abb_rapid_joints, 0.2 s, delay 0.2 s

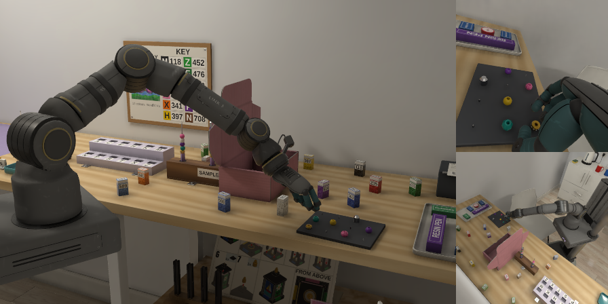R joints -19 57 -45 87 -2 23 103, 590 -218 46, 42 -3 -91, -9 -100 -1, 14, tips 14 21 91, 14 58 91, 5 36 62. Torso joints 503. Base. Camera -170 -1005 498, 54 80 -28, 83 -56 -1
MoveAbsJ [-18.8,57.1,-45.5,86.8,-2.5,23.5,103.3], vmax, fine, tool0;
g_MoveTo 14.0;
Set_thumb [14.2,20.6,90.6];
Set_index [14.4,57.8,91.4];
Set_middle [5.3,36.5,62.4];
Set_torso [503.0];
Set_base [0.0,0.0,0.0];

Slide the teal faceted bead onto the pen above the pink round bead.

MoveAbsJ [-17.7,59.6,-44.8,85.2,-1.8,22.6,104.0], vmax, fine, tool0;
g_MoveTo 14.1;
Set_thumb [14.2,20.3,90.6];
Set_index [14.4,57.8,91.3];
Set_middle [5.3,36.5,62.5];
Set_base [-0.1,0.0,0.0];
